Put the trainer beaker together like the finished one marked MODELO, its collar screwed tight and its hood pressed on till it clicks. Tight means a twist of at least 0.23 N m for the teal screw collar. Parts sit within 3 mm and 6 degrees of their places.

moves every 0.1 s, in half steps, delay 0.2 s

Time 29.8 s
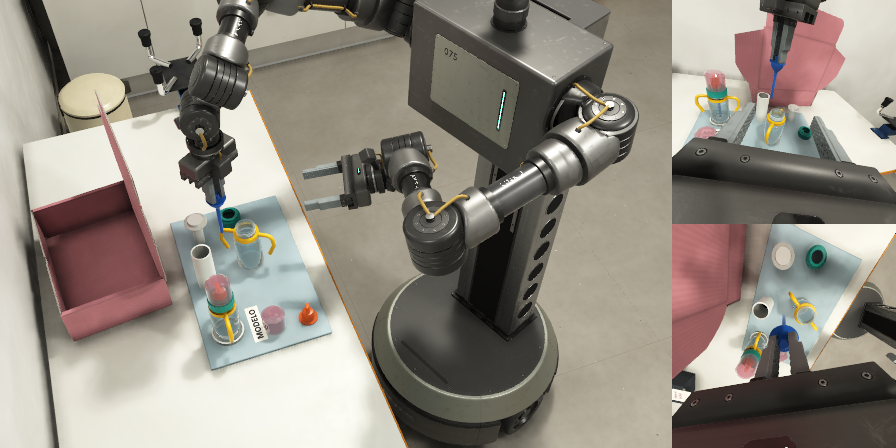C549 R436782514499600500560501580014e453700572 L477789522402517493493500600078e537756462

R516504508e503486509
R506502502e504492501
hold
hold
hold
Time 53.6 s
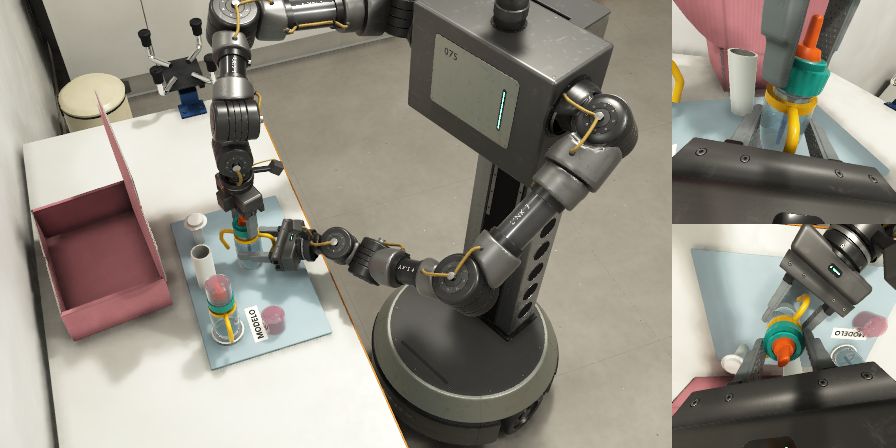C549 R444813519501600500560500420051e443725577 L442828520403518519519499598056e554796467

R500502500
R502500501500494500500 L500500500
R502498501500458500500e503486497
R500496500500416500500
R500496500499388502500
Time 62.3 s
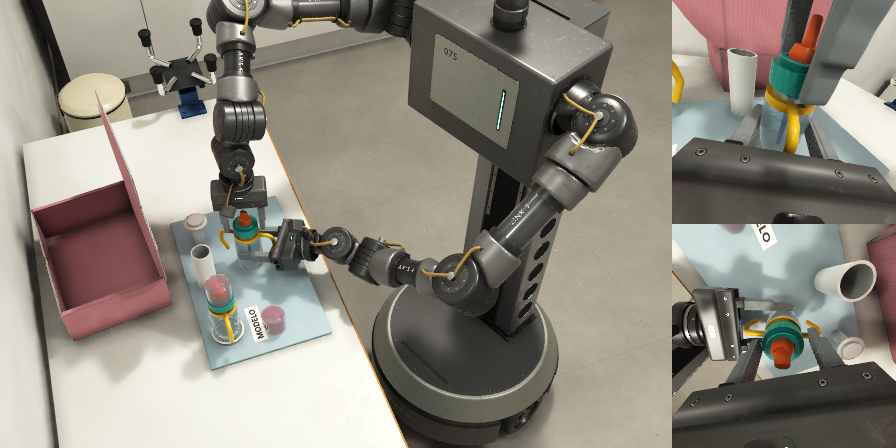C549 R444814519500600500402500480064e446715574 L442828520403517519519500598056e554796467

R500500500
hold
hold
hold
R500500500500500500496
hold
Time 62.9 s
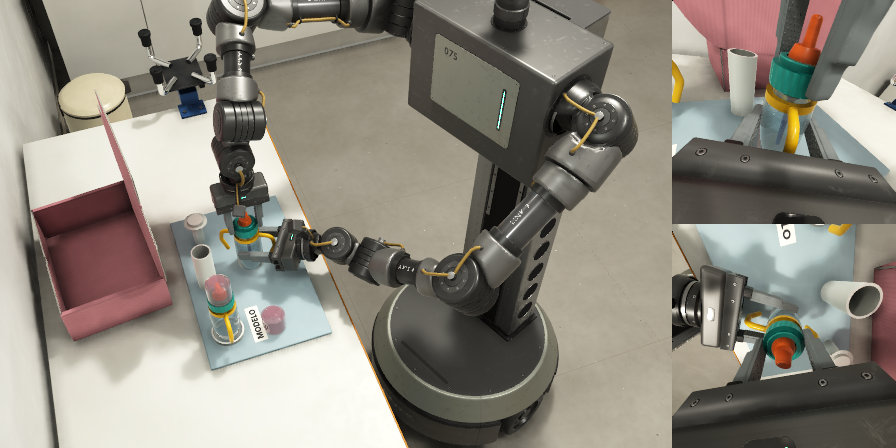C549 R444814519500600500406500465051e446716574 L442828520403517519519500598056e554796467

hold
R500500500500544500500
R500500500500588500500
R500500500500618500500
R498500499500618500500
R498500499500620500500
R500500500499618502500
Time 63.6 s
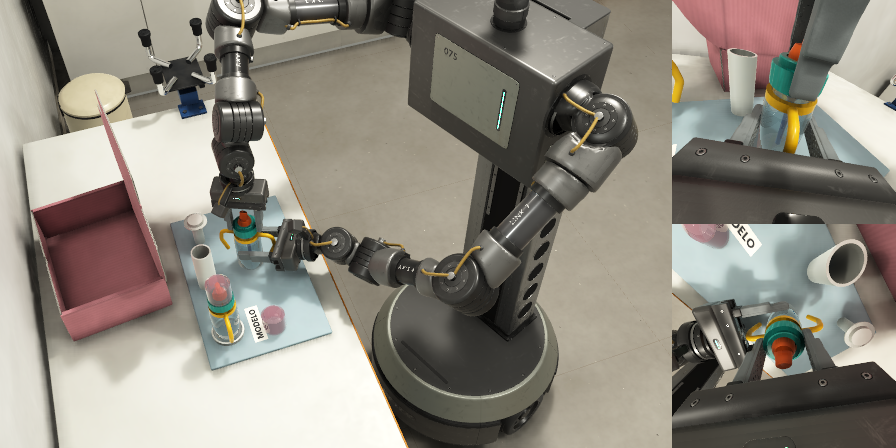C549 R444814519500600500402500521051e445719575 L442828520403517519519499598056e554796467

R500500500499618502500e497512503
R500502500499620502500e499500502
R500500500500620500500
R500500500500618500500e501500498
R498500499500620500500e501500498
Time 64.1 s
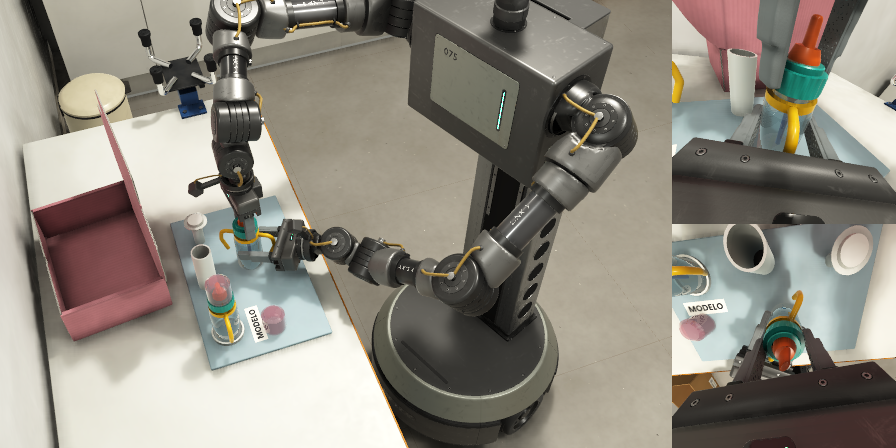C549 R444814519500600500464500593051e444723576 L442828520403517519519500598056e554796467

R498500499499618502500e500500500
R500500500499620502500e500498500
R500500500499620502500
R500500500500620500500e504492495
R500500500500618500500 L500500500500500500500
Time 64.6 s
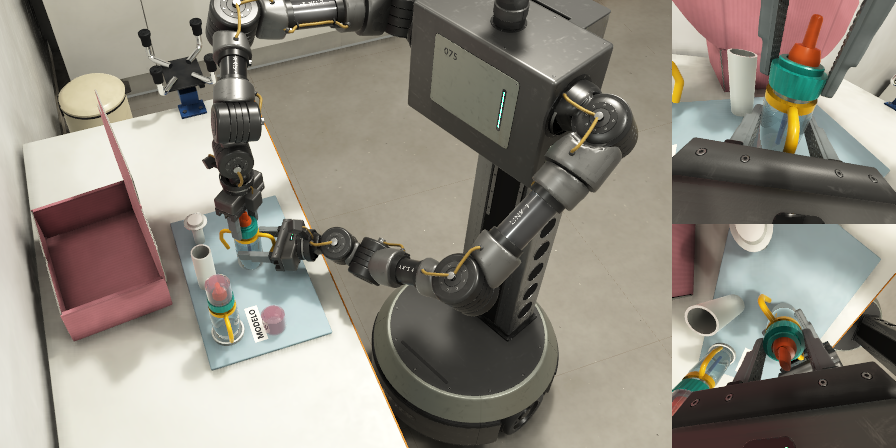C549 R444814519500600500558500581051e443723576 L442828520403517519519500598056e554796467

R498500499500620500500e500500500 L500500500
R500500500499620502500e500500500
R500500500499620502500
R500500500499612502500e503492499
R500500500500578500506
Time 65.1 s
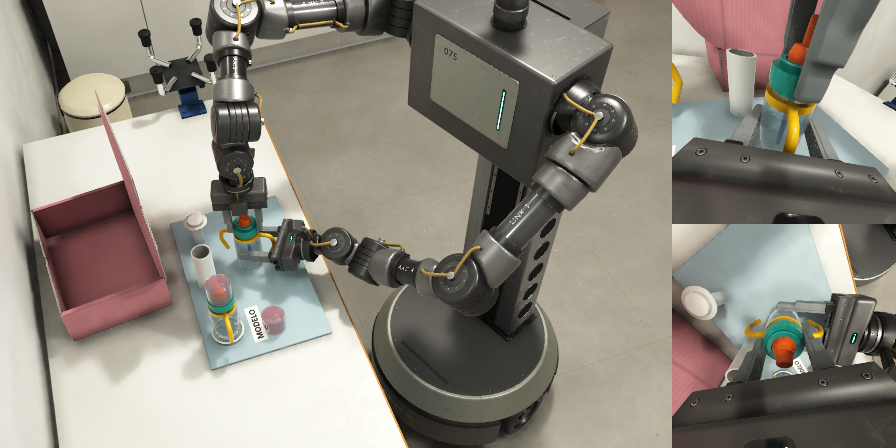C549 R444814519501600500600499506051e443723576 L442828520403517519520500598056e554796467

R500500500500538500505
R500500500
hold
hold
hold
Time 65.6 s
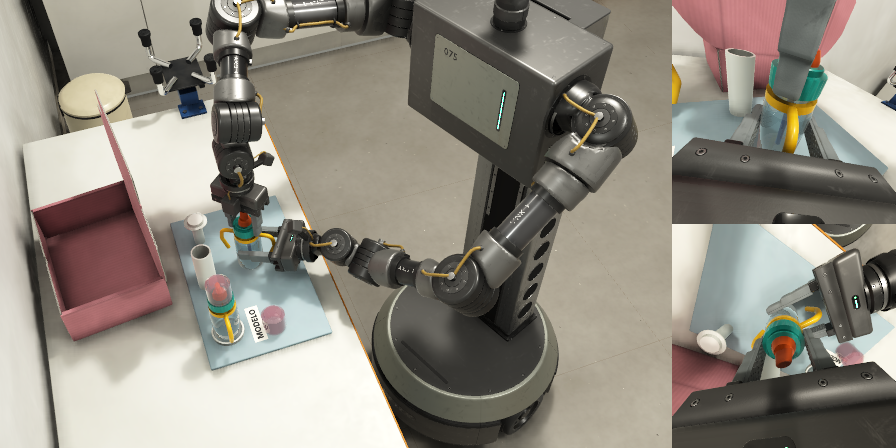C549 R444814519500600500589500455052e444723576 L442828520404517521521500598056e554796466

hold
R500500500500502500515
hold
hold
hold
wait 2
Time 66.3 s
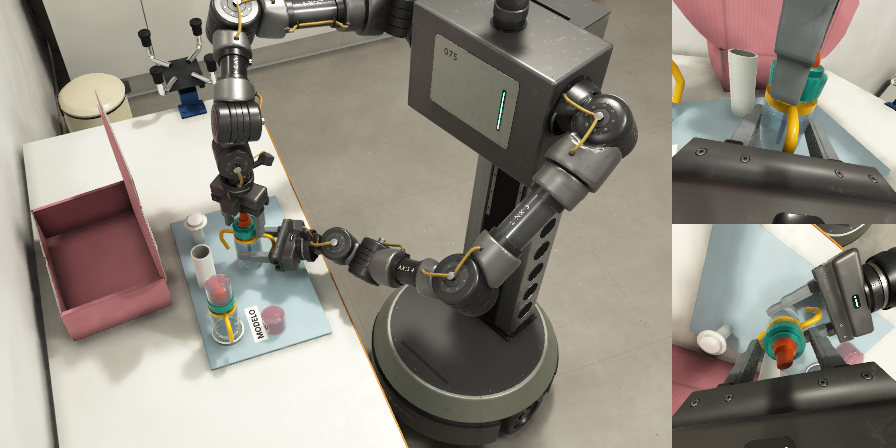C549 R444814519500600500589500455066e444723576 L442828519403517519519500598056e554796467

R500472500
R500444500
R501422498500498500500e513440504
R504424495502494501500e522428497
R512442470500480500500e530440472
R521466442500462500500
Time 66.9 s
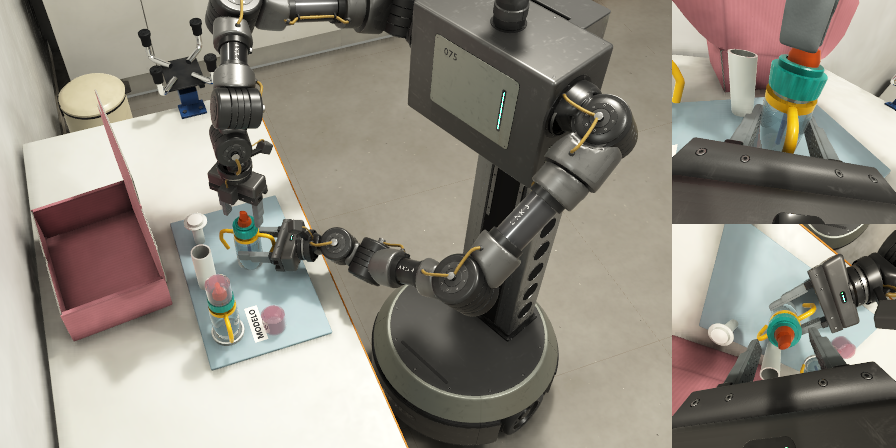C549 R444804519500600500589500455066e444717577 L442828519403517519519500598056e554797467

R531498413500436500500
R536516398502416501497
R538534397502402501500
R538542399500396500500e566522397
R535552406498396499500
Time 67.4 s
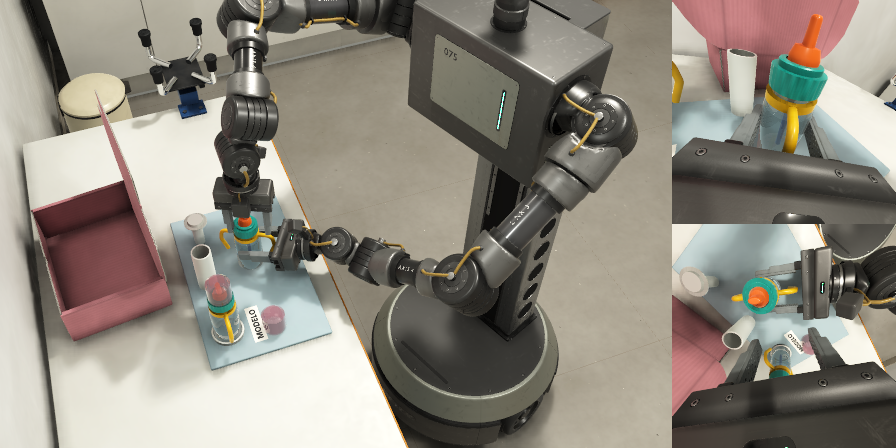C549 R450800502500600501600500500063e454710563 L442828520403517519519500598056e554797467

R532562411498398499500e563552411
R529576419498404499500e556578422
R525586430500414500500e553598429
R517578455499436502500e537586453
R509562478499460502500
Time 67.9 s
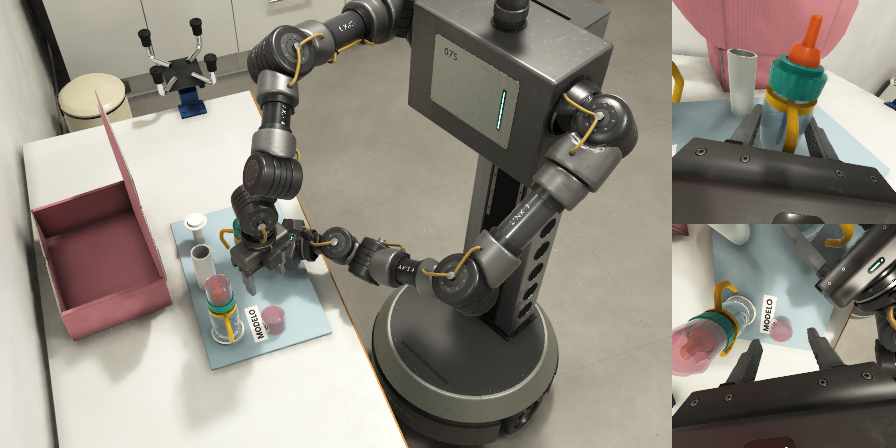C549 R458815480501600500567499575063e469720540 L442828520403517519519500598056e554796467

R502536494497480501500
R501516498
R500504500500498500500
hold
R500500500
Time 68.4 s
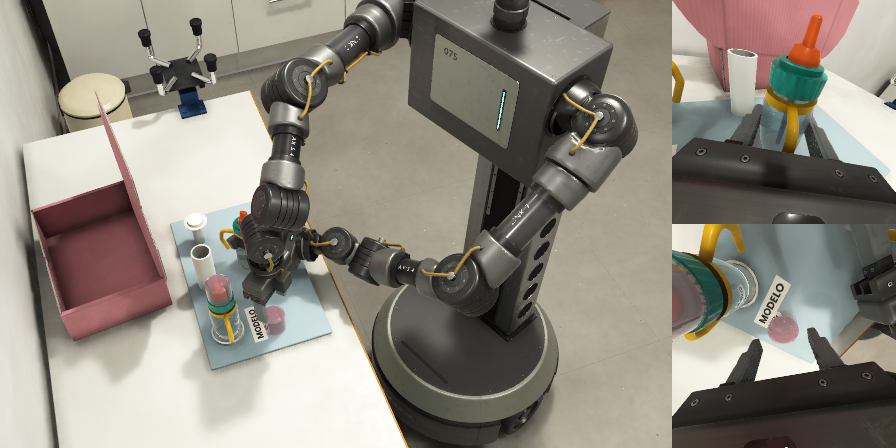C549 R460825476500600500545500589063e475733533 L442828520403517519519500598056e554796467

hold
hold
hold
R498522499
R498544499
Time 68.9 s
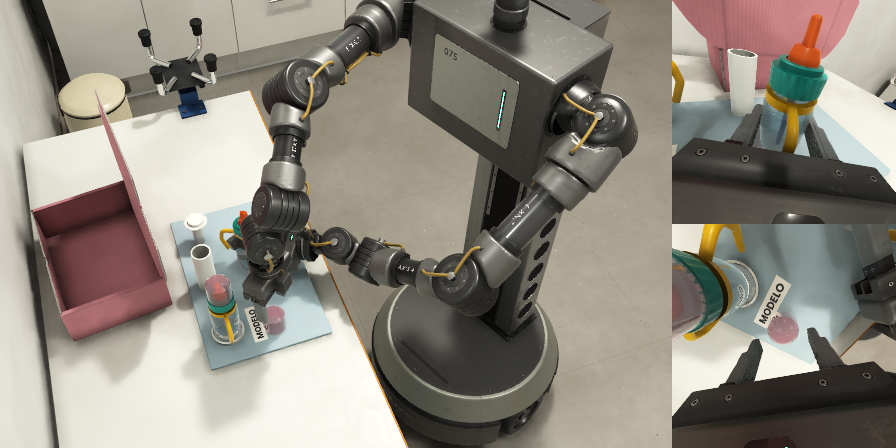C549 R460826476500600500545500589063e476733533 L442828520403517519519500598056e554796467

R498556499e508554494
R498550499e508552494
R500532500e505536497
Re504514499
R502502501
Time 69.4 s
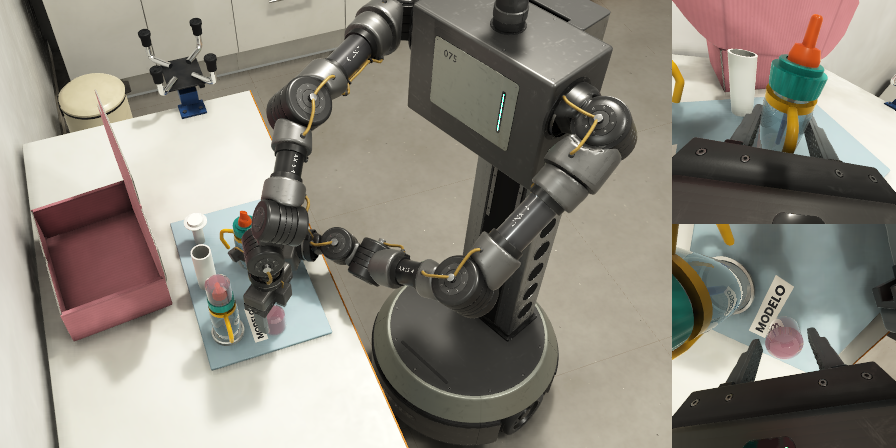C549 R460835476500600501545499589063e477742532 L442828520403517519519500598056e554797466

hold
hold
R500500500498500499476
R500500500
hold
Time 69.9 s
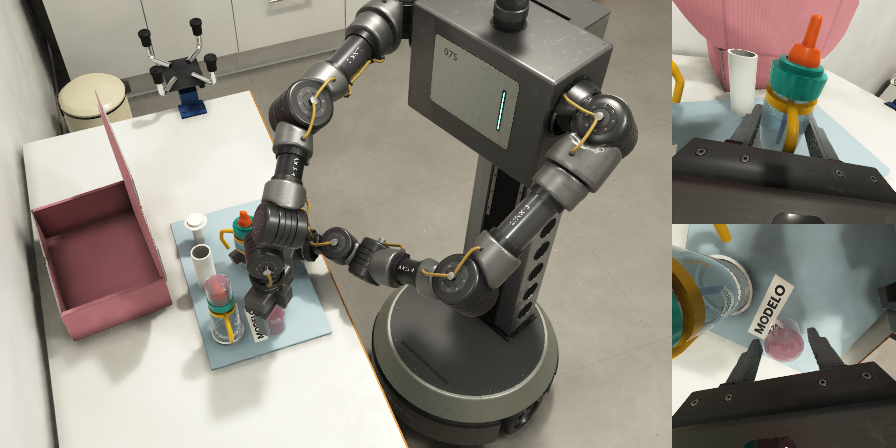C549 R460836476500600501545500589063e477744531 L442828520403517519519500598056e554797467

hold
hold
hold
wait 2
R499474504
R497448508
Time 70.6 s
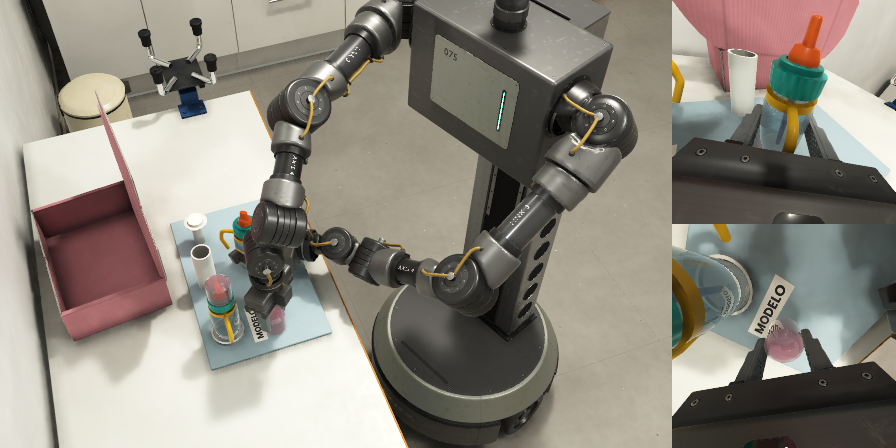C549 R460836476500600500545500589048e477744532 L442828520403517519519500598056e554797467

R491418522
R487408540
R480402554
R477404562
R475408568
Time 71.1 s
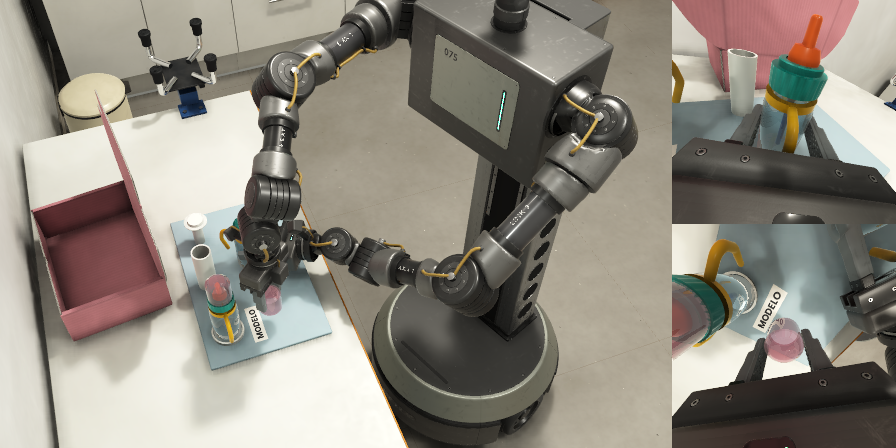C549 R458823479500600499545501589048e470733537 L442828520403517519519500598056e554797467

R473412573
R472418577e462424576
R470420583e472416579
R472426585
R471436587
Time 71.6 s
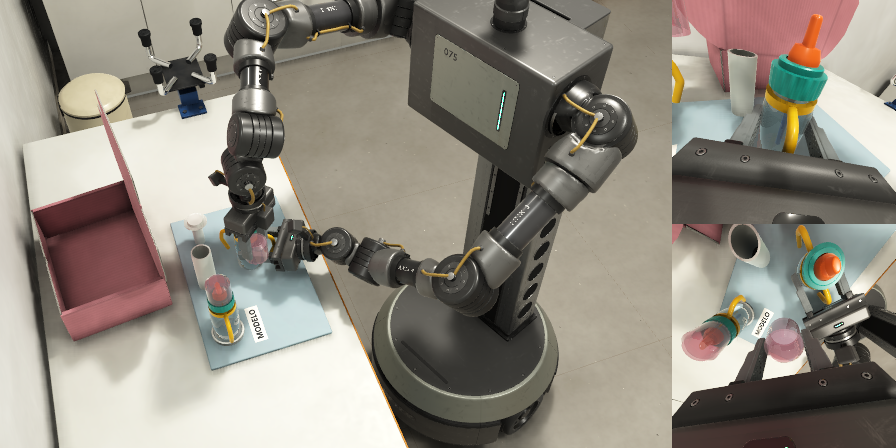C549 R452800497500600499545501589048e457715555 L442828520403517519519500598056e554797467

R470458585
R473482575
R480510553
R491526528502500501500
R497526509
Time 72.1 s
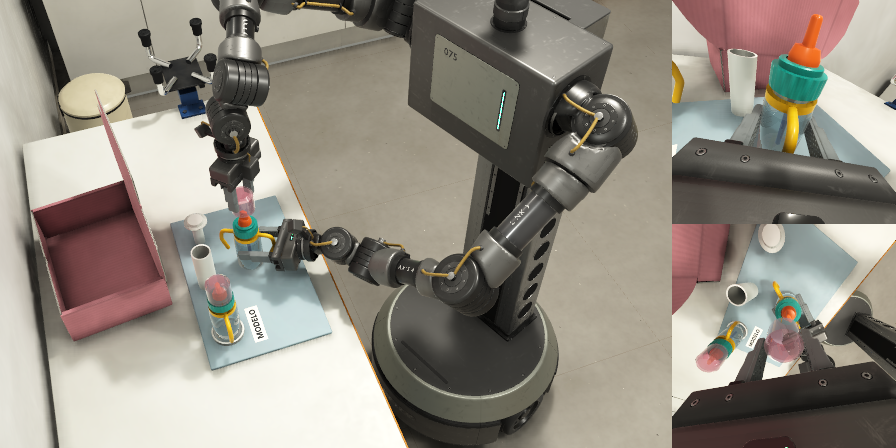C549 R445789517500600499545501589048e450703575 L442828520403517519519500598056e554797467

R499514502
hold
hold
hold
hold
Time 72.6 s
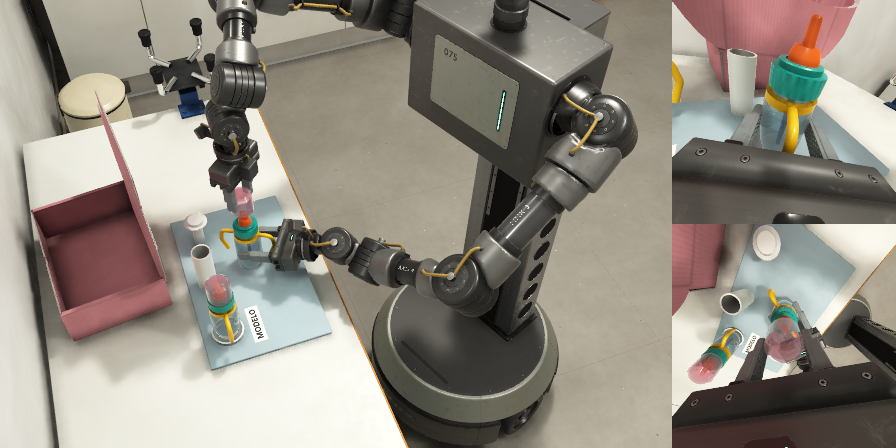C549 R444793519500600500545500589048e448706578 L442828520403517519519500598056e554797467

hold
R500520500
R500542500
R502552501
R500544500e494522494
R500532500e497512495
R502524501
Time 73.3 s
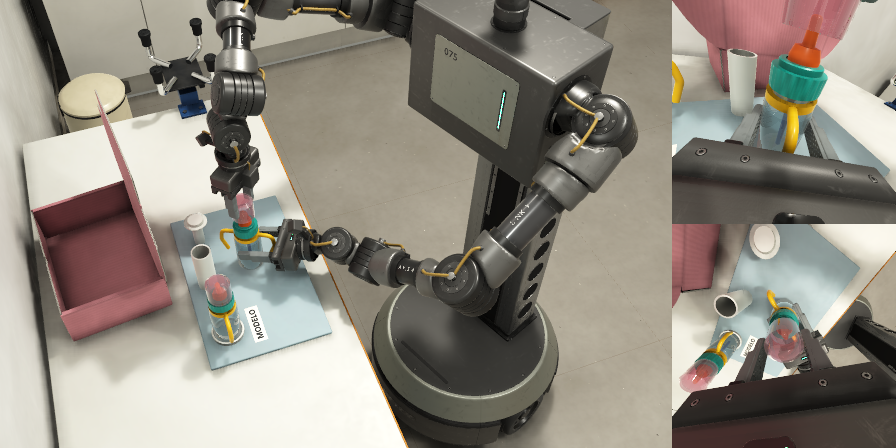C549 R444798519500600500545500589048e447710577 L442828520403517519519500598056e554797467

R502514501
R500506500
hold
hold
hold
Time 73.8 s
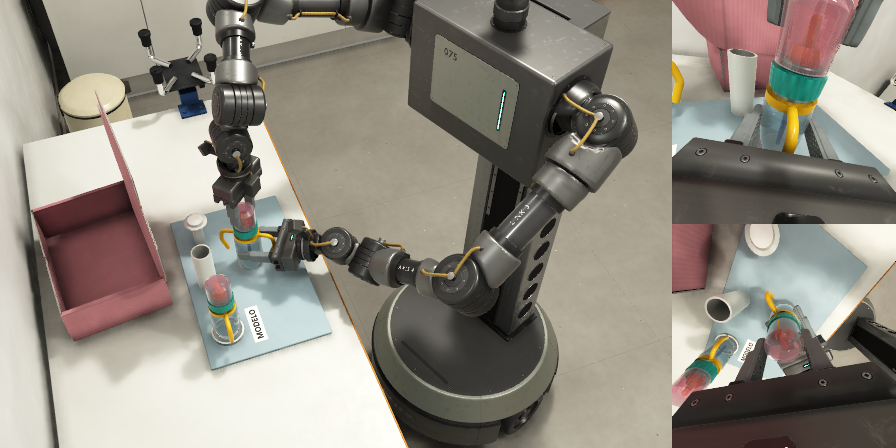C549 R444804519500600500545500589048e446712576 L442828520403517519519500598056e554796467

R500504500
R500510500
R500514500
R500518500
R500524500
R500528500
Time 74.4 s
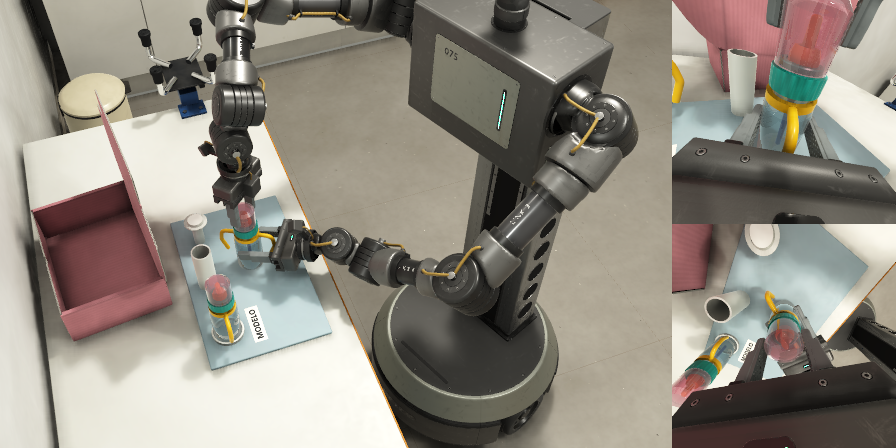C549 R444805519500600500545500589048e446712576 L442828520403517519519500598056e554797467

hold
R499528502
hold
hold
hold
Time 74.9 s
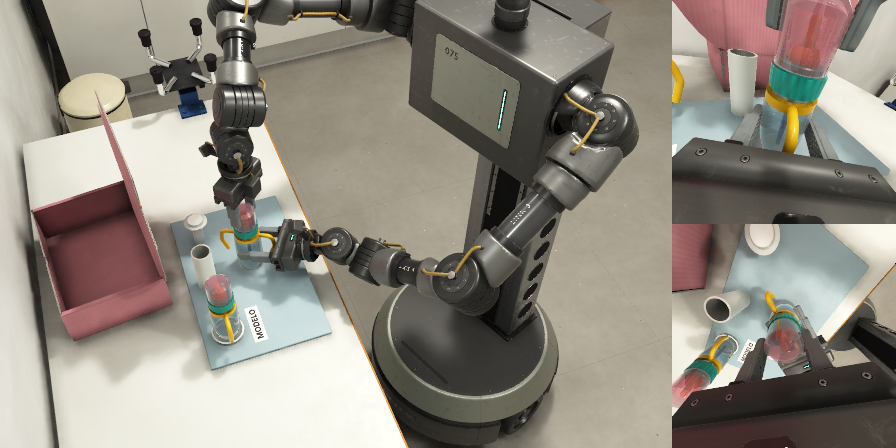C549 R444805519500600500545501589048e446713576 L442828520403517519519500598056e554797467

R499518502
R499510502
R497502501
R499498502501500498490
R500496500
hold
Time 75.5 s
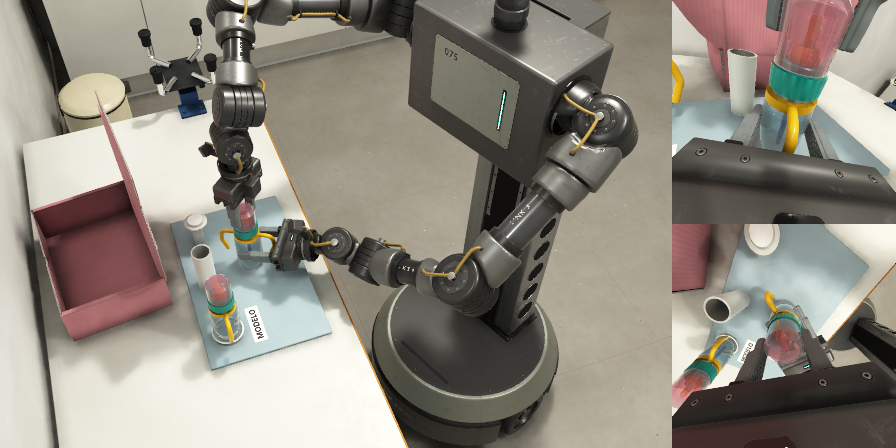C549 R444805519500600500545500589047e446713576 L442828520403517519519500598056e554797467

R500496500
hold
hold
hold
hold
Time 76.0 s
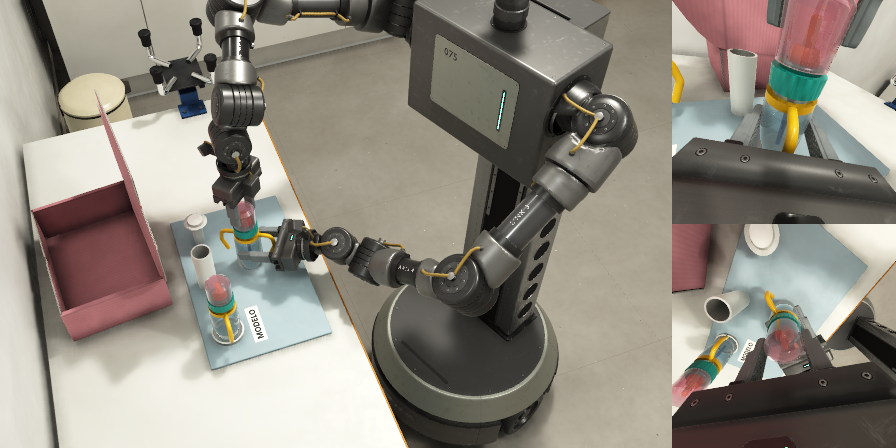C549 R444804519501600500545500589047e446712577 L442828520403517519519500598056e554796467

hold
R500502500
R500504500
hold
R500502500500500500515
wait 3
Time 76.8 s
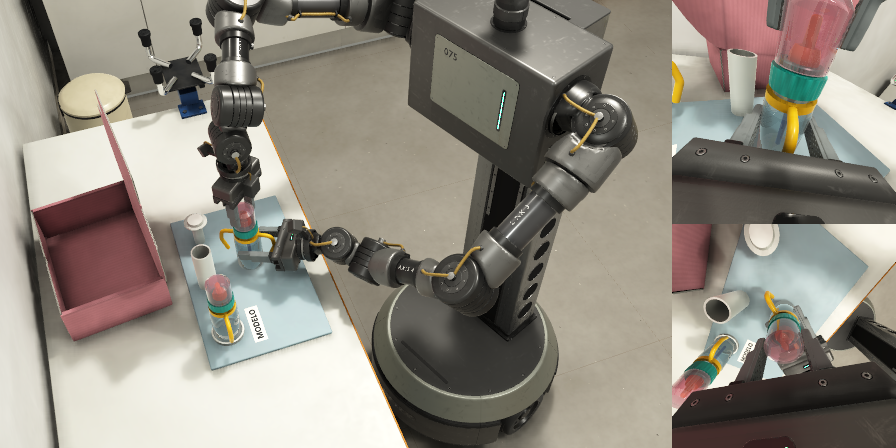C549 R444805519501600500545500589047e446713577 L442828520403517519519500598056e554796467

R502496501
R503478499
R503460499499500502493
R501458498
R500468500
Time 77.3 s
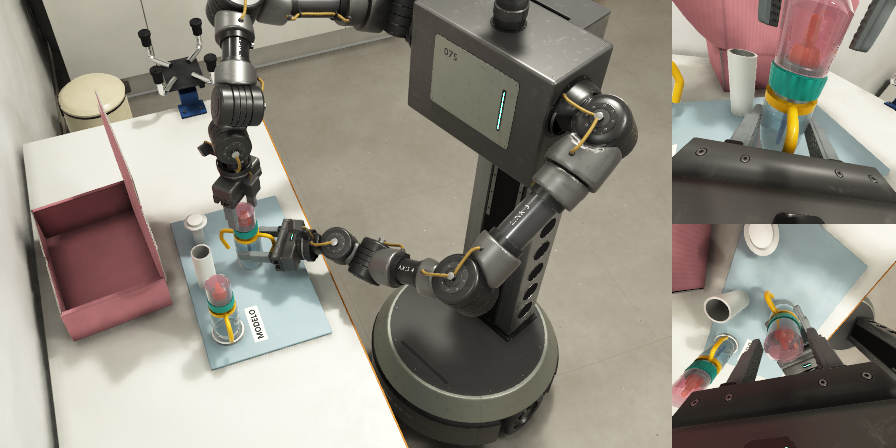C549 R444805519501600500545500589062e446712577 L442828520403517519519500598056e554796467

R500484500
R500492500
hold
R500500500500500500481
hold
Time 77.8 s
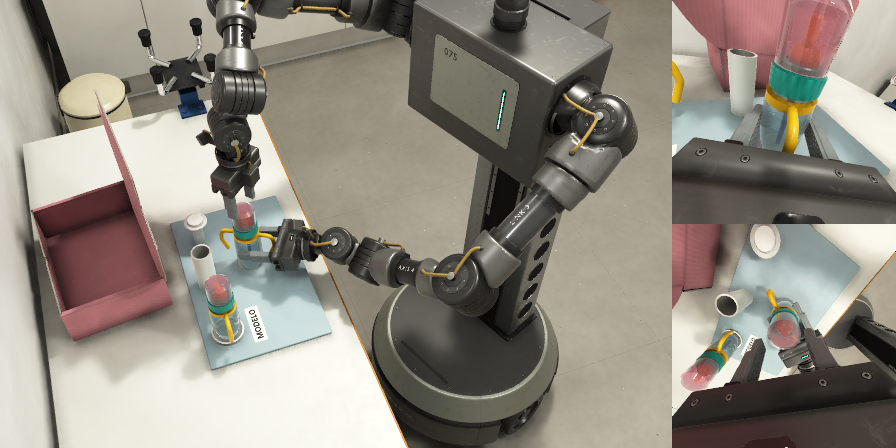C549 R444797519500600500545500589055e447708578 L442828520403517519519500598056e554796467

hold
hold
R500500500500500500480
hold
hold
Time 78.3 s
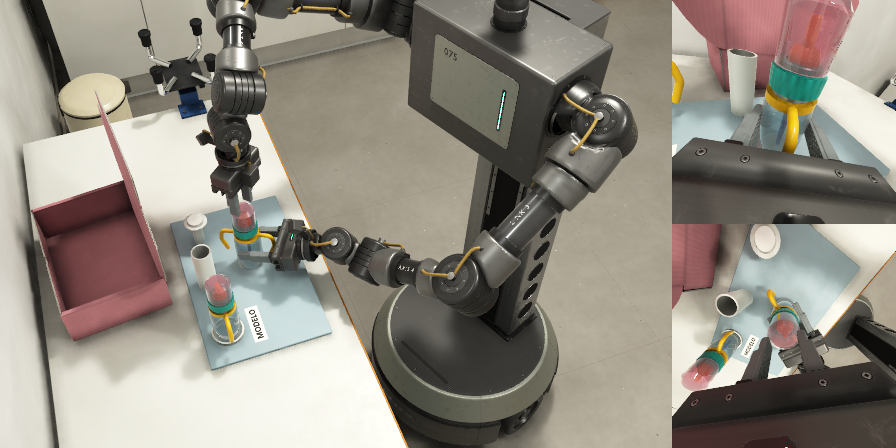C549 R444797519500600500545500589036e447708578 L442828520403517519519500598056e554796467

hold
hold
R500506500
R500512500
R500518500500500500497
R500516500
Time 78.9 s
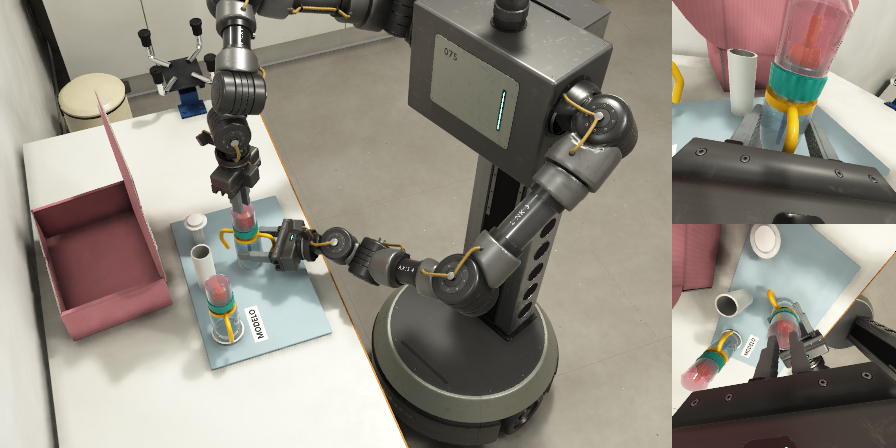C549 R444798519500600500545500589016e447708578 L442828520403517519519500598056e554796467

R502522501
R500528500
R500532500
R500536500
R497538501
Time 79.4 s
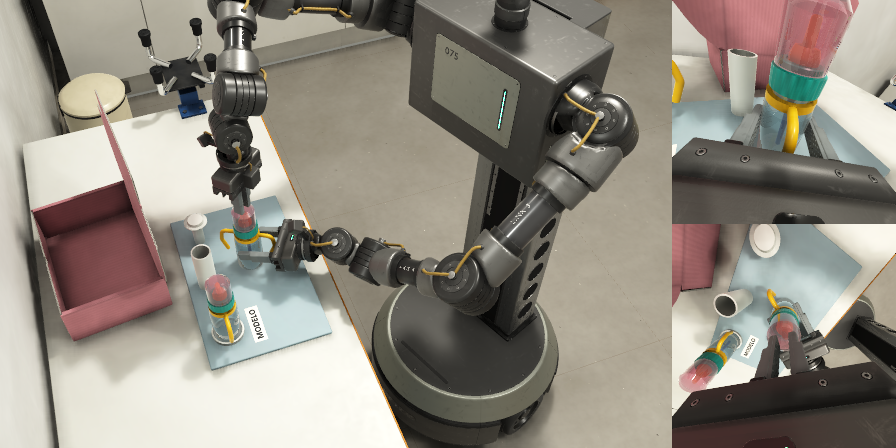C549 R445798519499600499545501589014e447709577 L442828520403517519519500598056e554797467

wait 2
R497518501
R498502499503500499508
R498494499
R500490500500500500527
R500488500
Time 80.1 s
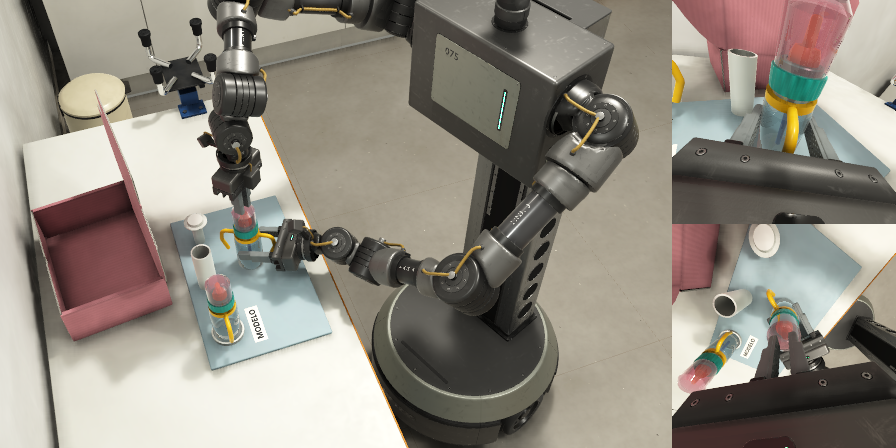C549 R445799519500600500545501589014e447709577 L442828520403517518519500598056e554797467

hold
R500498500
R500500500500500500519
hold
R500500500
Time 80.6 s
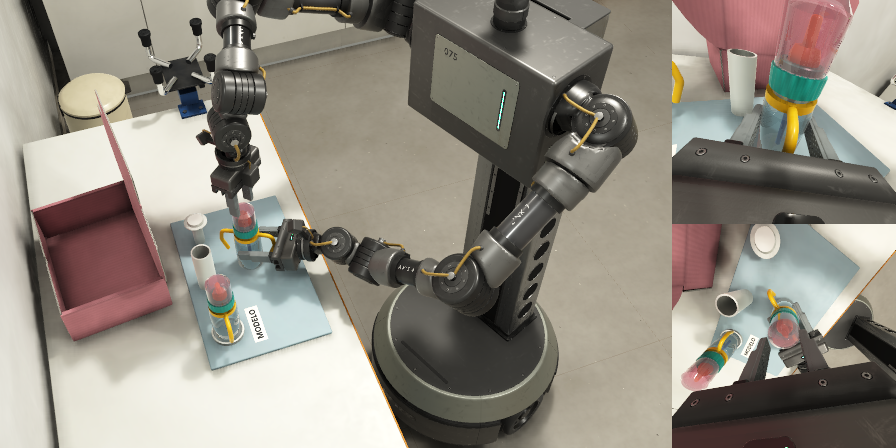C549 R444797519500600500545500589041e447708577 L442828520403517519519500598056e554796467

hold
R500504500
R500514500e501500496
R502526501e497510495
R502534501500500500503e496518494
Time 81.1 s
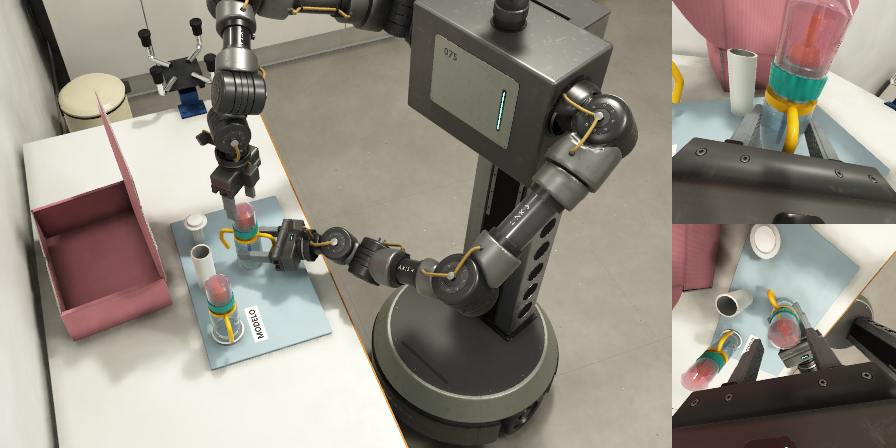C549 R444797519500600500545500589060e447709577 L442828520403517519519500598056e554796467

R502536501
R500526500
R500512500
hold
hold
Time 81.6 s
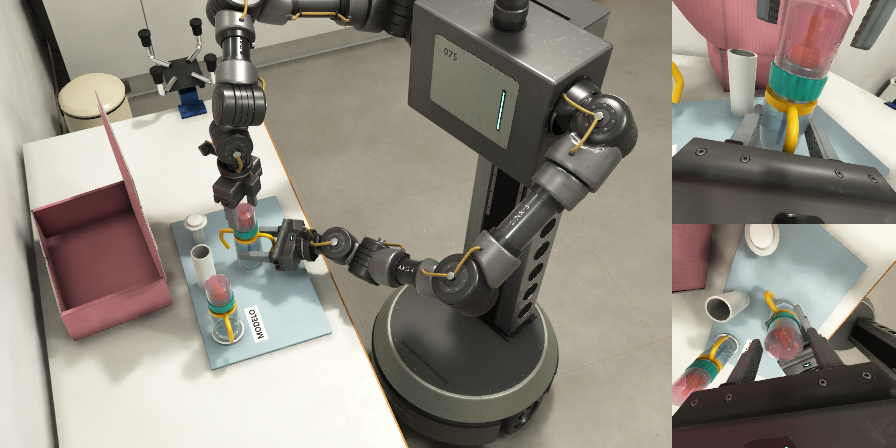C549 R444804519500600500545500589063e446712576 L442828520403517519519500598056e554796467

R500500500
R500500500500500500482
hold
hold
R500500500
hold
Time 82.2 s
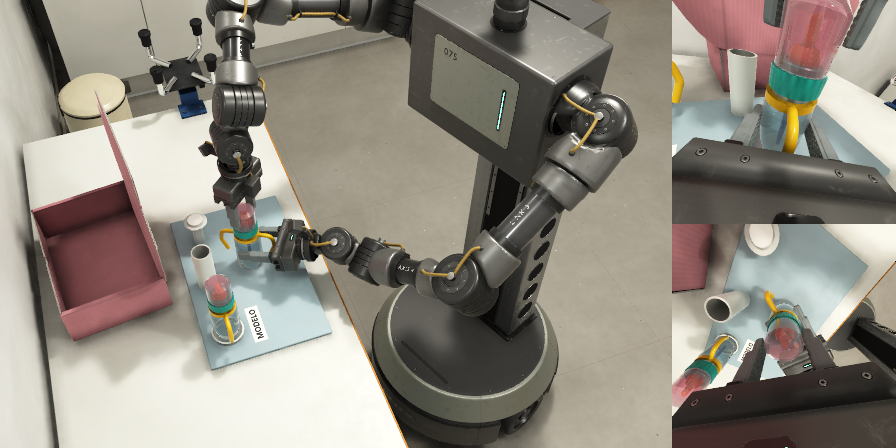C549 R444805519500600500545500589048e446712576 L442828520403517519519500598056e554796467

hold
R500500500500500500496
hold
hold
R500498500
R500496500
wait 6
R500500500
hold
R500500500500500500518 L502502501500500500522
hold
hold
L500498500
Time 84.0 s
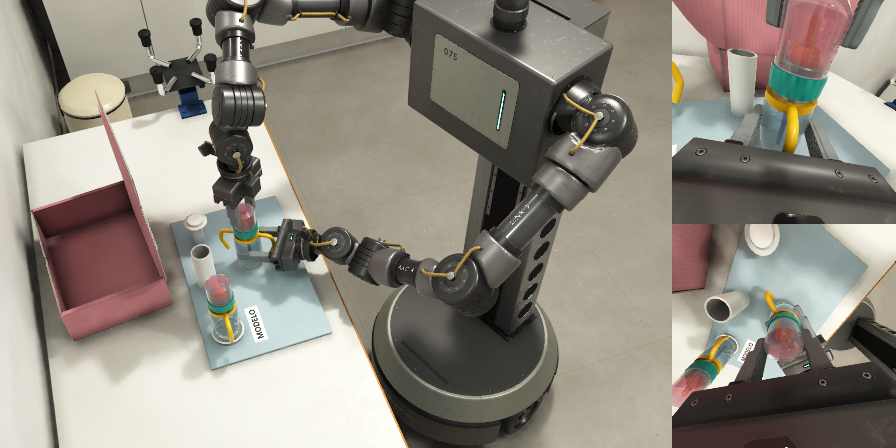C549 R444804519500600500545500589048e446712576 L442828520403517519519500598056e554796467

hold
R502500501
R502496501 L504500499
R502478501 L527500496
R500452500 L552500490
R501424498 L570498485
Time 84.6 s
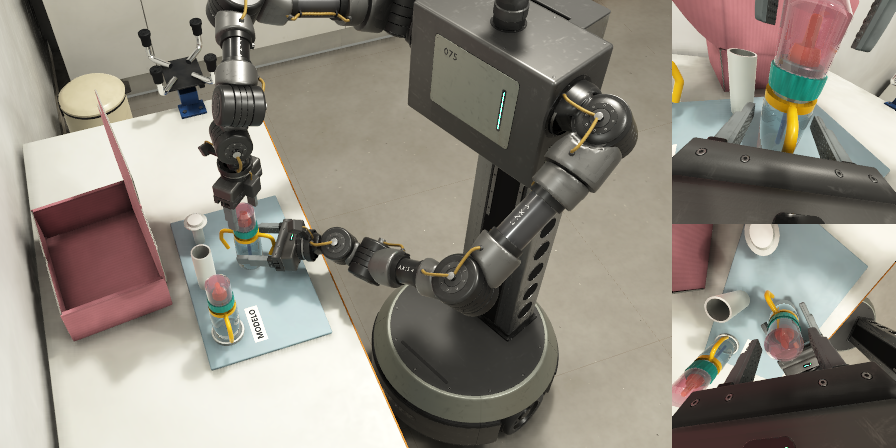C549 R444804519500600500545500589066e446712576 L442828520403517519519500598078e554796467

R503406499 L575490485
R503398499e529426508 L577470485
R500402500e536422506 L577446485
R498422499e532436504 L575426485
R500444500 L572418486
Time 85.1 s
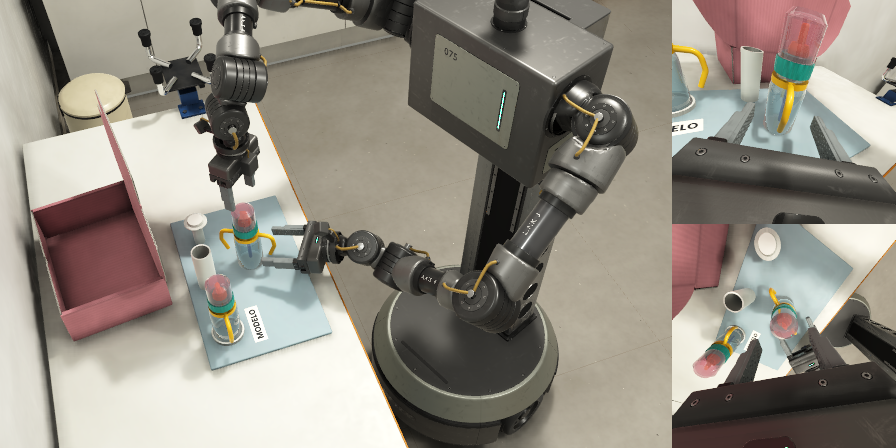C549 R444789519500600500545500589066e450701579 L455827517403518519519500598078e564798457

R500468500 L557428487
L539446492
L520470496
L509486499
hold
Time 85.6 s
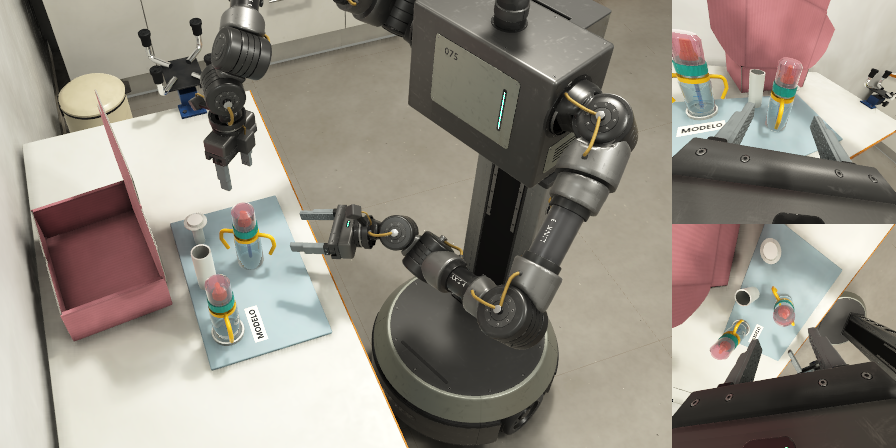C549 R445774519500600500545500589066e454692579 L472811514403518519519500598078e573792445

hold
hold
hold
hold
hold
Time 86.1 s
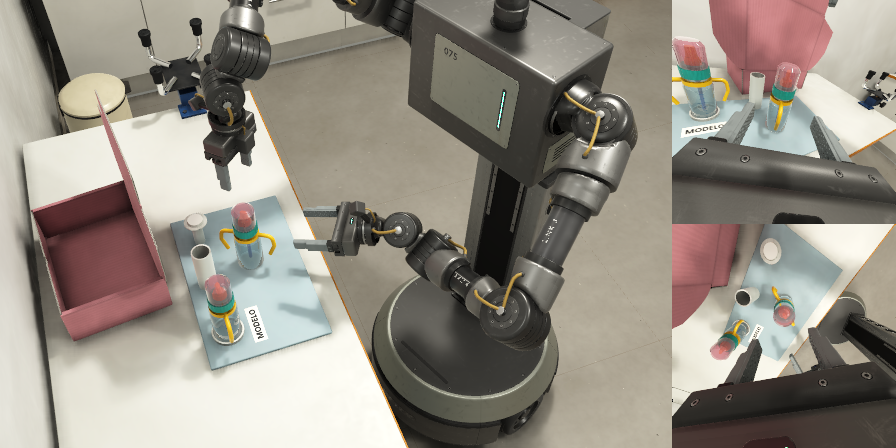C549 R444774519500600500545500589066e454692579 L474808513403517519519500598078e573792444

hold
hold
hold
hold
hold
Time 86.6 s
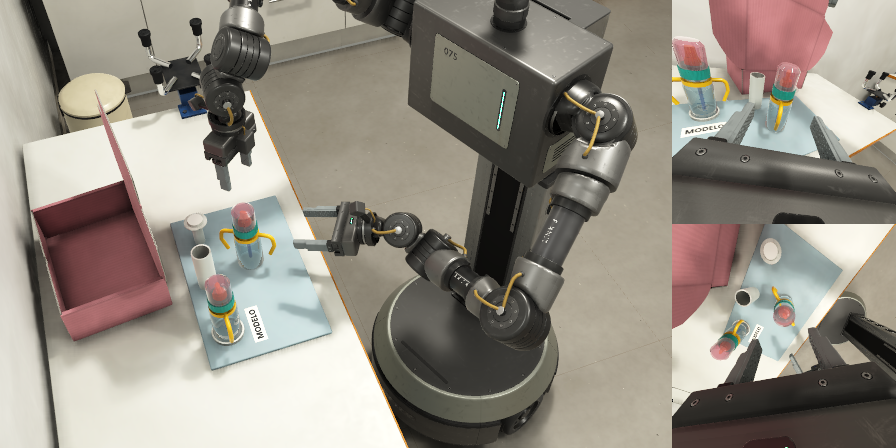C549 R444775519500600500545500589066e454692579 L474808513403517519519500598078e573792444

done
